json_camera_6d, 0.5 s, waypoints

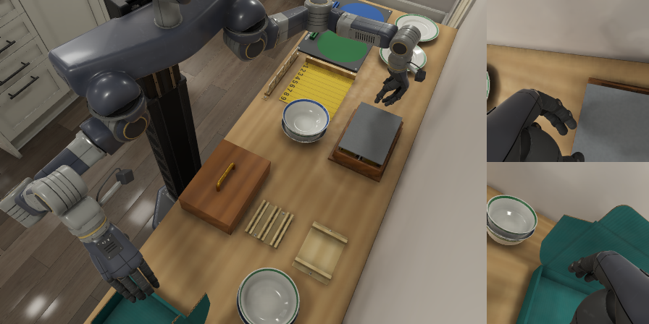R -227 220 748, 0 54 84, 70 61 -38, 96, tips 15 -12 123, 21 106 124, 4 106 125, -13 107 122, -28 104 102. L 475 -210 1202, -43 60 68, -85 -1 -53, 30, tips 15 -25 125, 24 -69 126, 6 -69 125, -10 -40 66, -21 -39 59. Base. Camera 1877, 0 -54 -84
{"right": {"position": [-0.227, 0.220, 0.748], "rotation": [0.716, -0.587, 0.377, 0.698, 0.605, -0.383], "gripper": 0.096, "thumb": [0.015, -0.012, 0.123], "index": [0.021, 0.106, 0.124], "middle": [0.004, 0.106, 0.125], "ring": [-0.013, 0.107, 0.122], "little": [-0.028, 0.104, 0.102]}, "left": {"position": [0.475, -0.210, 1.202], "rotation": [0.315, 0.801, -0.510, -0.846, -0.006, -0.533], "gripper": 0.030, "thumb": [0.015, -0.025, 0.125], "index": [0.024, -0.069, 0.126], "middle": [0.006, -0.069, 0.125], "ring": [-0.010, -0.040, 0.066], "little": [-0.021, -0.039, 0.059]}, "base": [0.000, 0.000, 0.000]}

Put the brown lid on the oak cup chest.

{"right": {"position": [-0.227, 0.220, 0.747], "rotation": [0.716, -0.587, 0.377, 0.698, 0.605, -0.383], "gripper": 0.096, "thumb": [0.015, -0.012, 0.123], "index": [0.021, 0.106, 0.124], "middle": [0.004, 0.106, 0.125], "ring": [-0.013, 0.107, 0.122], "little": [-0.028, 0.104, 0.102]}, "left": {"position": [0.341, -0.099, 1.115], "rotation": [-0.052, 0.840, -0.539, -0.957, -0.196, -0.213], "gripper": 0.030, "thumb": [0.015, -0.025, 0.125], "index": [0.024, -0.069, 0.126], "middle": [0.006, -0.069, 0.125], "ring": [-0.010, -0.040, 0.066], "little": [-0.021, -0.039, 0.059]}, "base": [0.000, 0.000, 0.000]}
